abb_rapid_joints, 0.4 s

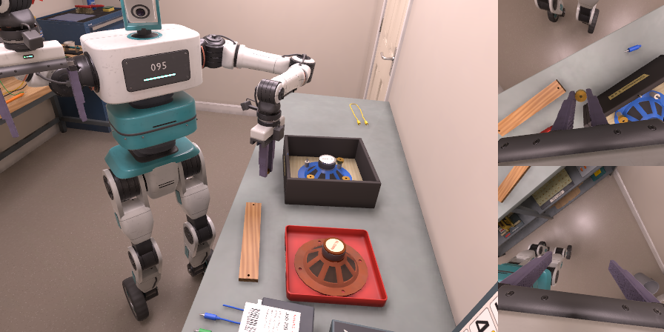R joints -1 120 36 116 -47 103 -139, 297 -326 360, 0 0 -100, 0 -100 0, 128. L joints 78 48 -78 112 -96 95 87, 423 201 102, 1 0 -100, -40 91 -1, 24. Torso joints 401. Base. Camera 1122 -373 717, -67 49 -55, 58 82 2
T_ROB_R: MoveAbsJ [-1.5,119.6,36.2,115.9,-47.4,103.1,-138.6], vmax, fine, tool0;
T_ROB_R: g_MoveTo 128.0;
T_ROB_L: MoveAbsJ [78.1,48.1,-78.2,112.2,-96.4,95.3,86.8], vmax, fine, tool0;
T_ROB_L: g_MoveTo 24.2;
Set_torso [400.7];
Set_base [0.0,0.0,0.0];

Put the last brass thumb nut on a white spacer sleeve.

T_ROB_R: MoveAbsJ [-1.4,119.5,36.2,115.9,-47.4,103.2,-138.6], vmax, fine, tool0;
T_ROB_L: MoveAbsJ [79.2,64.0,-72.5,114.9,-91.4,98.9,120.8], vmax, fine, tool0;
T_ROB_L: g_MoveTo 13.2;
Set_base [0.1,-0.1,0.0];
